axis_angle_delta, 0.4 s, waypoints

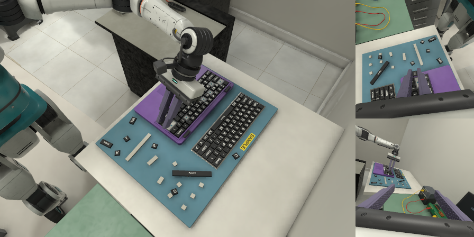R 432 -206 1117, 54 82 -19, 83 -48 29, 128. L 485 325 944, -8 -46 -88, -99 16 1, 16. Base. Camera 747 79 1559, -33 39 -86, 79 62 -2

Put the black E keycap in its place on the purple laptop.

left position: 0.7 5.7 0.0; rotation: 0.00 -0.02 1.00 25.3; gripper: 1.3
base: 0.0 0.0 0.0
